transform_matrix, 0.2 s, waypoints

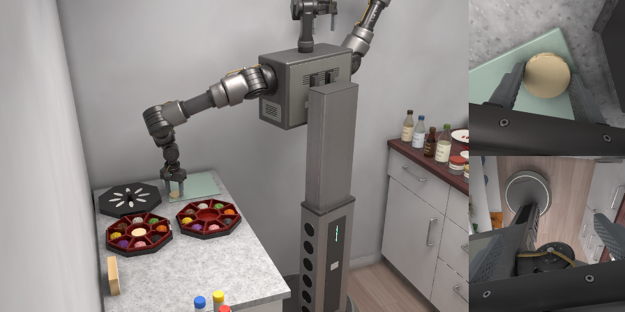R 230 -274 1538, 0 0 -100, 0 -100 0, 110. L 381 471 884, 0 -1 -100, 84 54 0, 55. Base. Camera -1351 1306 1936, 75 -51 -42, -57 -82 -3
right matrix: 1.000 0.001 0.005 0.230 0.001 -1.000 -0.003 -0.274 0.005 0.003 -1.000 1.538; gripper: 0.110
left matrix: -0.542 0.840 0.004 0.381 0.840 0.542 -0.005 0.471 -0.007 0.000 -1.000 0.884; gripper: 0.055
base: 0.000 0.000 0.000

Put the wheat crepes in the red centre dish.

left matrix: -0.542 0.840 0.004 0.381 0.840 0.542 -0.006 0.471 -0.007 0.000 -1.000 0.890; gripper: 0.053
